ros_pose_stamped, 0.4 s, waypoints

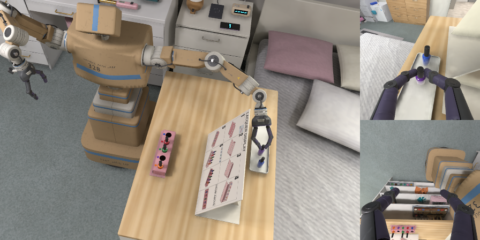R 371 -225 161, -2 26 -97, -100 -1 2, 89, tips 0 -53 146, 0 52 147. L 396 858 70, 75 26 -60, 33 -94 0, 10, tips 0 14 145, 0 -12 146. Base. Camera 1257 553 1404, -57 -6 -82, -19 98 5
right_pose: {position: {x: 0.3714, y: -0.2246, z: 0.1611}, orientation: {x: -0.704, y: 0.698, z: 0.098, w: 0.085}}
right_gripper: {position: 0.0886}
right_thumb: {thumb_x: 0.0000, thumb_y: -0.0529, thumb_z: 0.1460}
right_index: {index_x: 0.0000, index_y: 0.0523, index_z: 0.1471}
left_pose: {position: {x: 0.3961, y: 0.8582, z: 0.0704}, orientation: {x: -0.883, y: -0.148, z: -0.439, w: 0.074}}
left_gripper: {position: 0.0096}
left_thumb: {thumb_x: 0.0000, thumb_y: 0.0144, thumb_z: 0.1455}
left_index: {index_x: 0.0000, index_y: -0.0117, index_z: 0.1461}
base: {forward: 0.0000, left: 0.0000, turn_left: 0.000}

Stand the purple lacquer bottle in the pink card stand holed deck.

right_pose: {position: {x: 0.3715, y: -0.2247, z: 0.1611}, orientation: {x: -0.704, y: 0.698, z: 0.098, w: 0.086}}
right_gripper: {position: 0.0885}
right_thumb: {thumb_x: 0.0000, thumb_y: -0.0528, thumb_z: 0.1461}
right_index: {index_x: 0.0000, index_y: 0.0526, index_z: 0.1471}
left_pose: {position: {x: 0.3371, y: 0.8587, z: 0.1090}, orientation: {x: -0.880, y: -0.168, z: -0.437, w: 0.084}}
left_gripper: {position: 0.0000}
left_thumb: {thumb_x: 0.0000, thumb_y: 0.0028, thumb_z: 0.1407}
left_index: {index_x: 0.0000, index_y: 0.0052, index_z: 0.1382}
base: {forward: -0.0001, left: 0.0002, turn_left: 0.000}
